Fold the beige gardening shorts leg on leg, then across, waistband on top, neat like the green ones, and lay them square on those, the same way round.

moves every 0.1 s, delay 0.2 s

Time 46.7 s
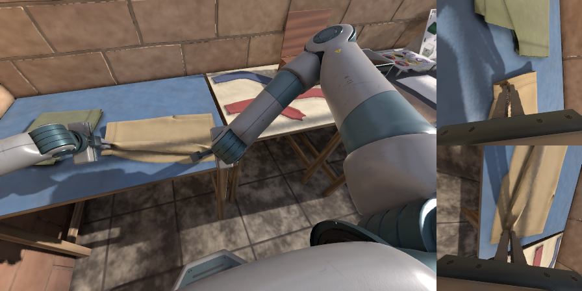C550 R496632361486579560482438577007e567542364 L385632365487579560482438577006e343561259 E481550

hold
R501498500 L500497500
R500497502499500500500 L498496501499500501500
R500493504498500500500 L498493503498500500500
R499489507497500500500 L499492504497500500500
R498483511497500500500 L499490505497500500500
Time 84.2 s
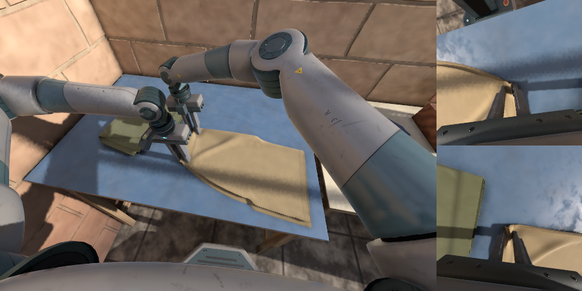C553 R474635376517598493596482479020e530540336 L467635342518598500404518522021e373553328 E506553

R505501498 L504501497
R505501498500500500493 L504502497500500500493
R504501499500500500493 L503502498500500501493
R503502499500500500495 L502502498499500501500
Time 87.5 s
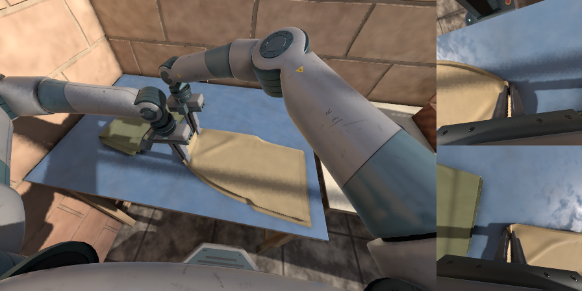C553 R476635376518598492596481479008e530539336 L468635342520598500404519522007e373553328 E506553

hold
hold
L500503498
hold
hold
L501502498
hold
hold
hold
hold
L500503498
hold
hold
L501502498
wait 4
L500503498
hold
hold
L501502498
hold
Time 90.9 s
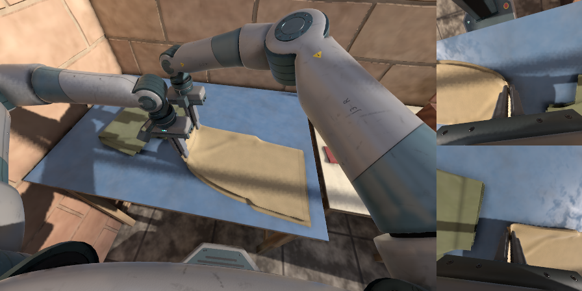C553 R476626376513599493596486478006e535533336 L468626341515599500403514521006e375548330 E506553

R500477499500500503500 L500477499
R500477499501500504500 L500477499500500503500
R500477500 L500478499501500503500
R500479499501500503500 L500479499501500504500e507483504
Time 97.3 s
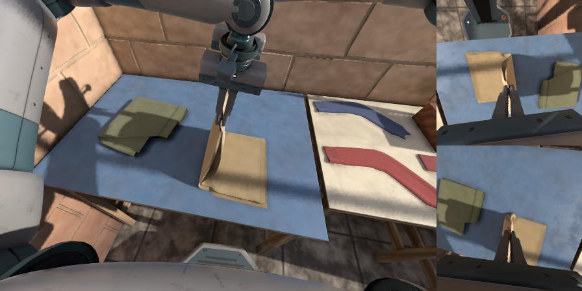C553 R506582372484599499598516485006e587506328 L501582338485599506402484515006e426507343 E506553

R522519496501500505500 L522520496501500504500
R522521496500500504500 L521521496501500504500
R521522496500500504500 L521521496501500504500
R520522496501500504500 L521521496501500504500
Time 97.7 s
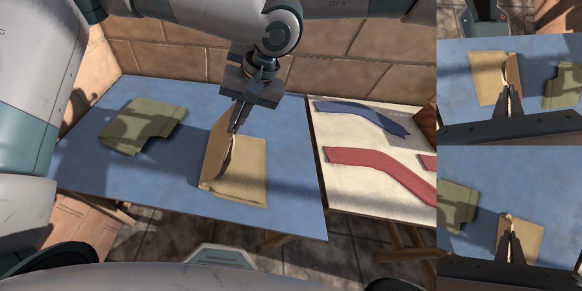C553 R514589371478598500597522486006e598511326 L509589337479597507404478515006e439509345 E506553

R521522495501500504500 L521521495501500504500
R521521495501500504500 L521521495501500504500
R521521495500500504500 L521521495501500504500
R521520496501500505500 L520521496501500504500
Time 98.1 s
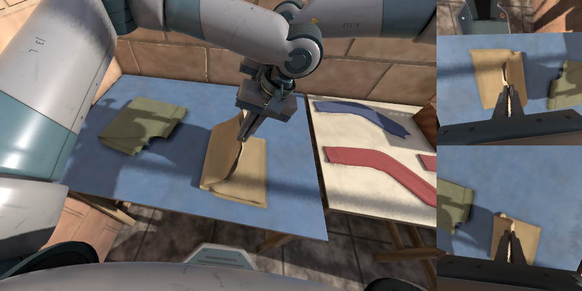C553 R521597370473596501595526486006e608517323 L516596335474596507405473514006e451514346 E506553

R521520496501500505500e524518489 L521521496501500503500
R521521496501500504500 L521521496501500504500
R520520496501500504500 L521521496501500504500
R520521496501500504500 L520520496501500504500
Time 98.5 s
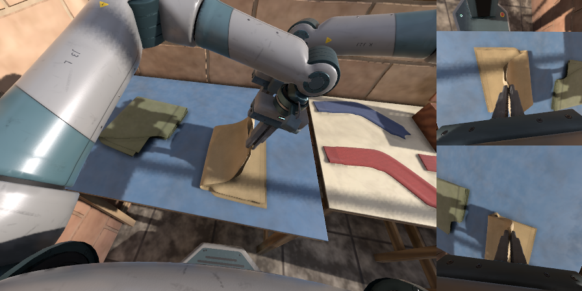C553 R529604369468595502594532486006e617523320 L523604334469595508406468514006e462519345 E506553

R521521496500500504500 L520521496501500504500e533514492
R521521496501500504500 L520521496501500504500
R521521496501500505500 L521521495501501504500
R520521496501500505500 L520521495501501503500
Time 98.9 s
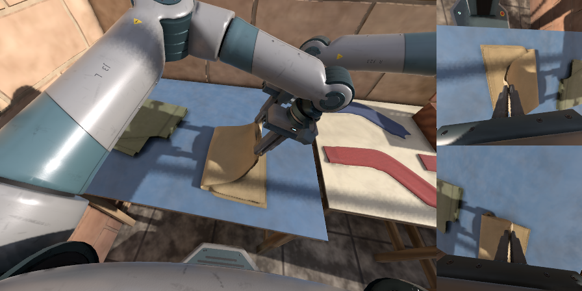C553 R536612368464593502592536486006e624529315 L531612334464593509408463513006e474524343 E506553

R520521496501500505500 L520521496501500503500
R520521496501500504500 L519521496501500504500
R519520496501500504500 L519521496501500504500
R518519496 L518520496501500503500
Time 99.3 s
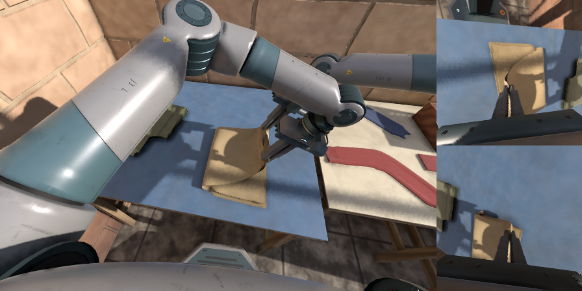C553 R543619367458591503590542487006e631536310 L538619333459591509410458513006e485529340 E506553

R516517497500500503500 L516518496501500502500
R513516497500500502500 L514516497501500502500e520523490
R511514498 L511514497e514532494
R509512498501500501500e503509497 L509512498500500501500e507539497
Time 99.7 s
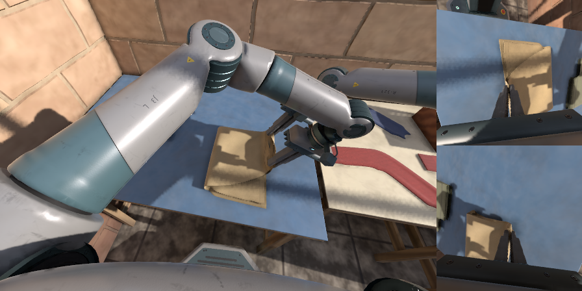C553 R549626366455589503588545487006e636542306 L544626331455589510412454513006e494536336 E506553

R507509498 L507509498e502539499
R505506498 L504507499e501533499
R504504498 Le502522498
R502501499500501500500 L500501499
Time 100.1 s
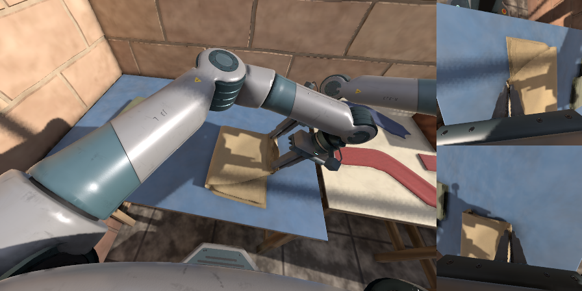C553 R552630366453588504588547488006e638545303 L548630331454588510413453513006e497547334 E506553

hold
hold
R499499499500500500500
hold
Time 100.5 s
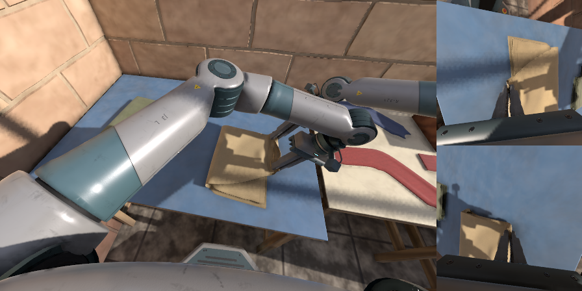C553 R553631365453588504587547487006e639546303 L548631331454588510413453513006e497552334 E506553

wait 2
R499499500
R498499500 L498499499
R497499500
hold
L498499499
hold
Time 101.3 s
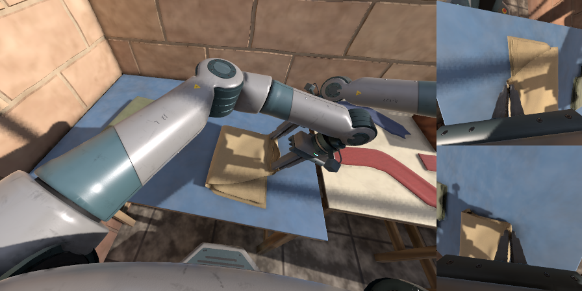C553 R553631366453588504587547487006e639546303 L548631331454588510413453513006e497552335 E506553

hold
L499499499500500501500
R498498499500500500512 L498499499500500501512
R496497500 L496498500
R493496500500499500515 L493496500501500500523
R490495500 L490494501
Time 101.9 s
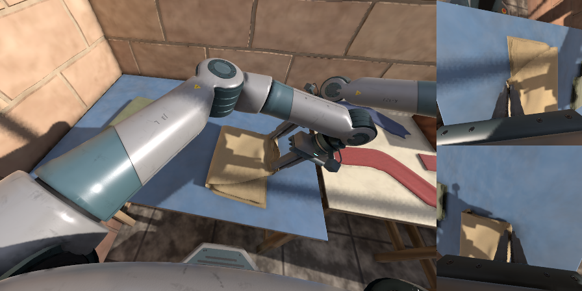C553 R553631366453588504587547487008e639546303 L548631331454588510413453513006e497552334 E506553

R490494500500500499512 L489494501500500499512
R491494500500500497500 L491494500500500497500
R495496500499500494500 L495496499499500494500
R500499499499500490500 L500499499499500491500
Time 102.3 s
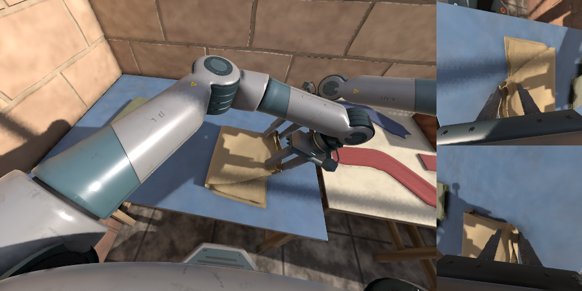C553 R550630366453588503587547488046e637545305 L545630331454588511413453513045e494551336 E506553

R505501498498500487500 L505502499498500487500
R510503497498500485500 L510503497497500485500
R514503497498500484503 L513503497497500483503
R516504497498500483500e482482515 L516504496497500483500
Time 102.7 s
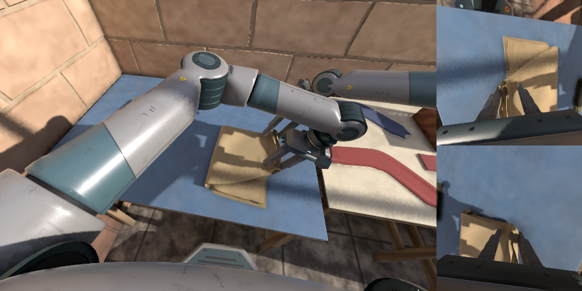C553 R550630366460592502591540487046e634541308 L545629332460591510410459513046e488550339 E506553

R518503497497500482500 L518504496498500483500
R519503496497500483500 L519504496498500484500
R519503496498500485500 L518504496498500485500
R518504496498500486500 L518504497498500486500
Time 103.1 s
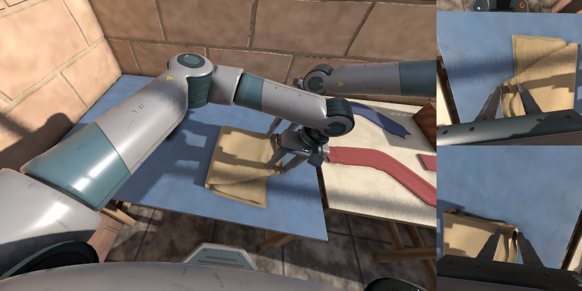C553 R555632365480598499597519486049e628535313 L551631331481598507403480515049e481553343 E506553

R517504496499500489500 L517504497498500489500
R516503497499500493500 L516503497
R515502497 L515502497
R515500497 L515500496
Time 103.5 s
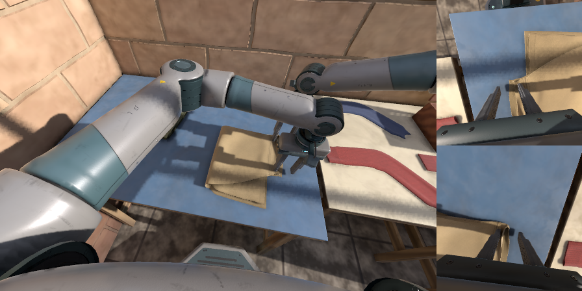C553 R562633364497600497599503486049e624532316 L557633330497600504401497515049e476557344 E506553

R515499497 L514499496
R514498497 L513499497
R513497497 L513497497
R512494497 L512494498
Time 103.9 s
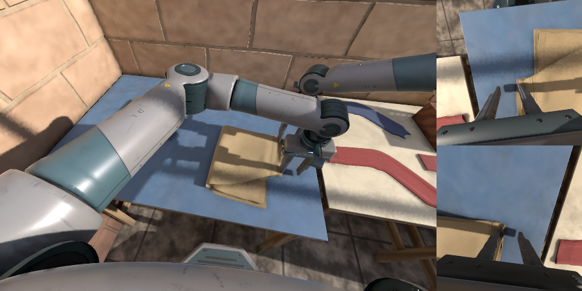C553 R567634363499600496599500486049e626532314 L562634329499600504401499515049e480558343 E506553

R511488497 L511488497
R508480498 L508480498
R504472499 L504472499
R498465499e500482496 L498465499
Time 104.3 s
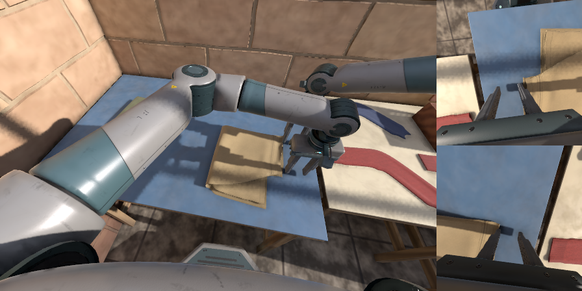C553 R572632363499600496599500486049e630532311 L567632328499600503401499515049e484558341 E506553

R492462500e496480499 L493463499
R487463501e492480502 L488463501
R486470501 L486470501
L490481501
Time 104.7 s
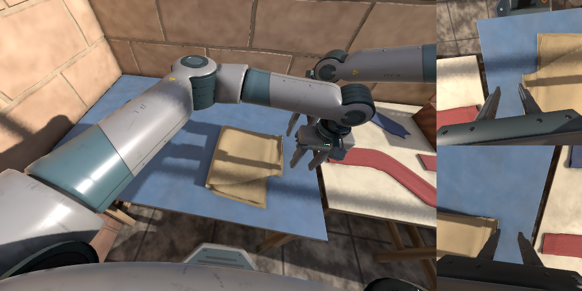C553 R572622363499600497599500486049e630526309 L567622328500600504401499515049e484552341 E506553

R496491500
R499497499
hold
hold
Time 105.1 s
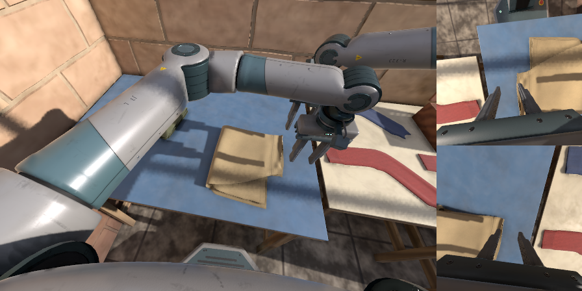C553 R570614363499600496599500486049e629522309 L564614329500600504401499515049e482547343 E506553

hold
hold
R494499499500500499500 L495499499500500499500
R490498500 L490499498e490499506
R483498500500501498500 L482498497499500498500e480498508
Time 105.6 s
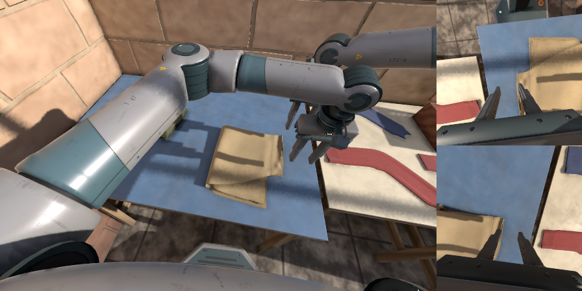C553 R569614363499600496599500486049e629522309 L564614329500600504401499515049e481547343 E506553

R477497501500501497503 L475498497499501497503e474500510
R470497501500501497500 L468497497499501497500
R464497501501501497500 L463498496499501497500
R461498501501501497500 L459498495499501497500
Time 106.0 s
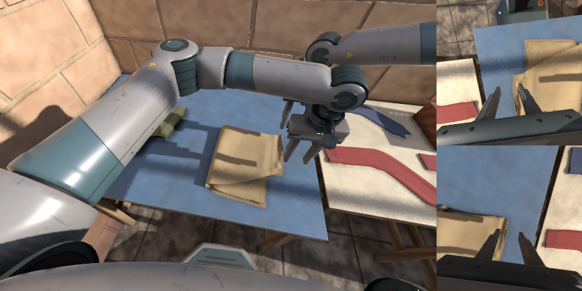C553 R564613364502600496599498485052e625520312 L558613328502600503401502515052e475546345 E506553

R460498501500501497500 L457499495498501497500
R460499501500501497500e463495523 L456499495
R459499501500501497503 L456499495498501498503
R459500501500501497500 L457500495498501498500
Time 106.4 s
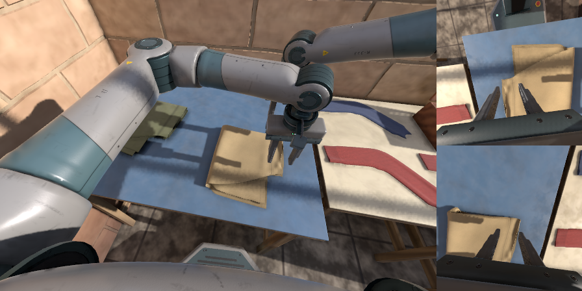C553 R553613364505600497599495484052e615518319 L547613327506600502401506516052e461547349 E506553

R459500501500501497503 L457501495498501497500
R459501502501501497500 L457502495499501497500
R459502502501501497500 L457502495499501497500
R460504502501501497500 L457503495499502498500
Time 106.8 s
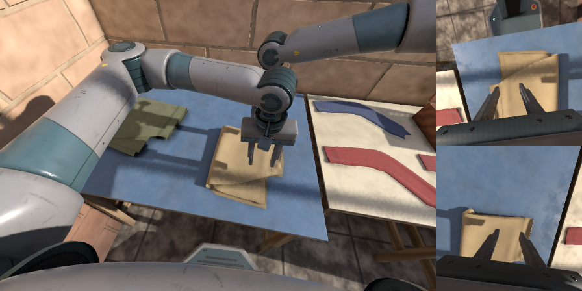C553 R539614365509600496598491482056e602518326 L532614326509600500402509517055e446550351 E506553

R460505501500501497500 L457505495498502498503
R461506501500501497500 L458507495498501498500
R461507502500501497503 L458508496498501497500
R462509502500501497500 L459509496499501497500
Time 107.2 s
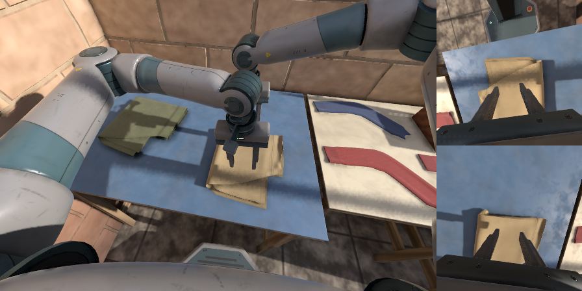C553 R524616366513599496597487481056e588518332 L516615324513599499403513519058e429552351 E506553

R463511502501501497500 L460511496499501498500
R468512502501501498500 L465513496499501498500
R473512502e468510506 L472513497
R481511501 L479511497
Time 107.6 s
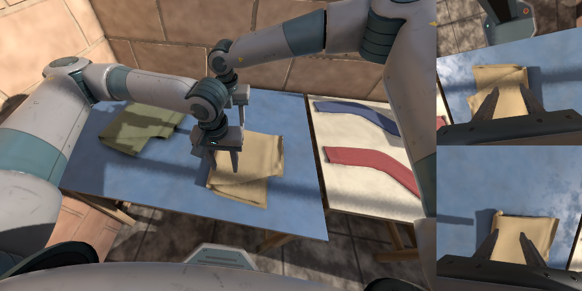C553 R511619367517599496596483480059e574521336 L502619323517599497403517520058e412557347 E506553

R487508500 L486508498
R493505500 L492505499
hold
hold
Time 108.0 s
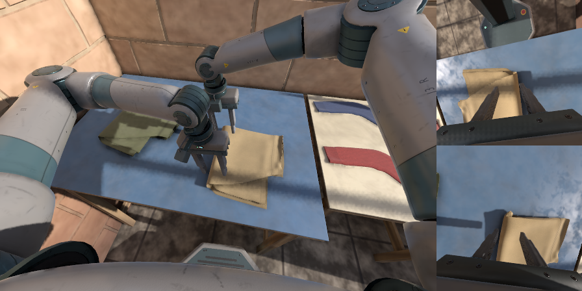C553 R504623367517598496596482479059e565524337 L495623322518598497404518520058e402560344 E506553

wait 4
R502499499 L502499499
hold
L502499499
hold
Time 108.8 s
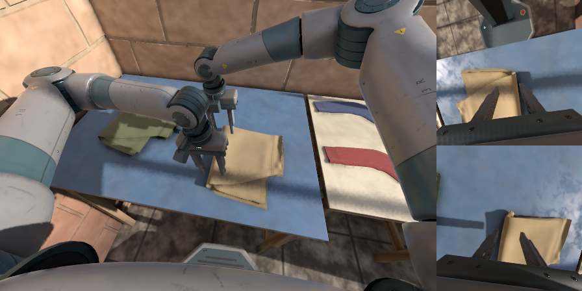C553 R504623368517598497596483479059e565524338 L495623322518598496404518520058e401560343 E506553

hold
R502501498 L500502502
R502505498 L500506504500501501500
R502509498 L500510504
R501512499 L500512501
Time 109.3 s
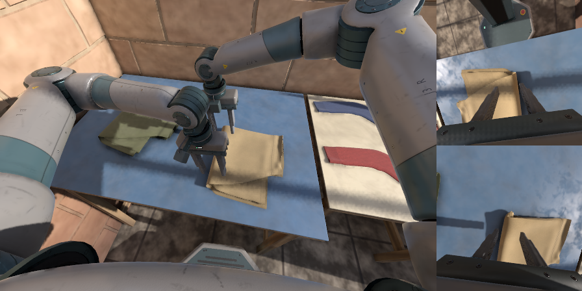C553 R504623368517598497596483479059e565524338 L495623323518598496404518520058e401560343 E506553

R500513499 L500513500
R500513499 L500513499
R500512499 L501512499
R501511499500500500500 L501511499
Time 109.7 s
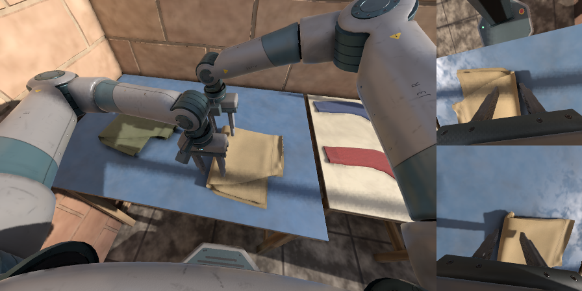C553 R504627367517598497596483479059e565527338 L494627324517599496404517521058e401563343 E506553

R501510499 L501510499
R501508499 L500508499e499503499
R501506499 L500506499
R501504499 L501504499
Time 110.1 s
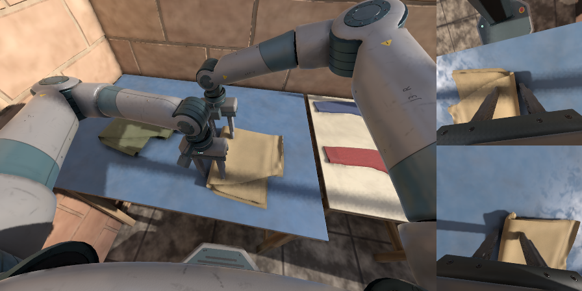C553 R504631367517598496596483479059e564530339 L495631324517599496404517521058e401566342 E506553

L501502499
hold
hold
R501500499500500500500
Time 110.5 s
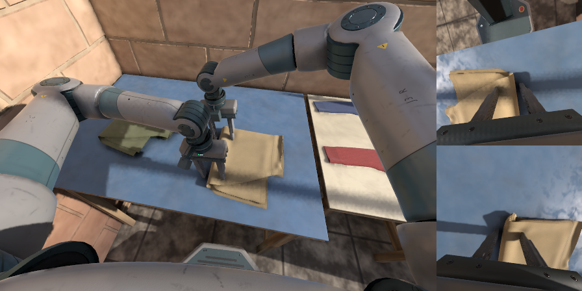C553 R504633367517598496596482479059e564531339 L495634324517599496404517521058e401566342 E506553

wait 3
R500500499 L501501499
R501501499 L501502499
L501503499
R501501499 L501502499
R501501499 L501502499
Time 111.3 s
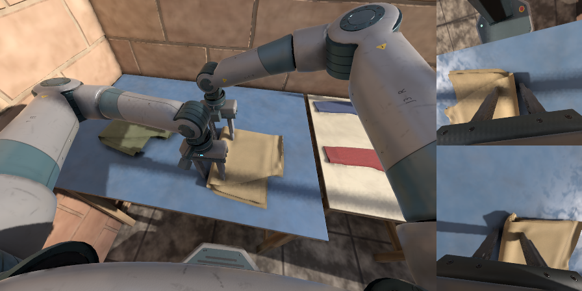C553 R504634367517598496596482479059e563531339 L495634324517599496404517521058e401567342 E506553

L502503499
R501501499
R501501499 L501502499
R501502499
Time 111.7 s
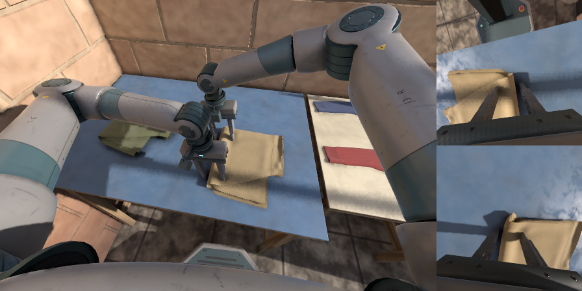C553 R505634368518598496596482479059e564531339 L495635324517599496404517521057e401567342 E506553

hold
hold
R501501499500500500495 L502501499500500499496
R502501499
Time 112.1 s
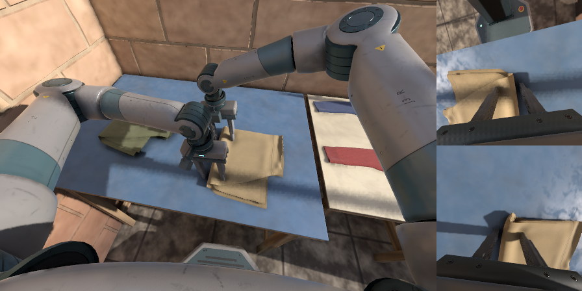C553 R505634368517598496596482479059e564532339 L495635324516599496404516521057e401567343 E506553

R503501498500500501496 L503501498500499499496
R504500498 L504502498500499498500
R504500498500500500496 L504501498500500498496
R504501499500500498500 L505501498500500497500
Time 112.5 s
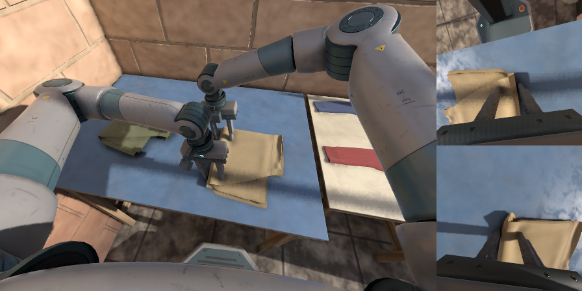C553 R505635368517598496596482479050e564532339 L495635324517599496404517521050e401567342 E506553

R503501499500500498496 L505501498500500497496
R504501499500500498500 L505501498499500497500
R504501498499500498496 L505501498499500497495
R505501498499500497500 L505501498499500496500
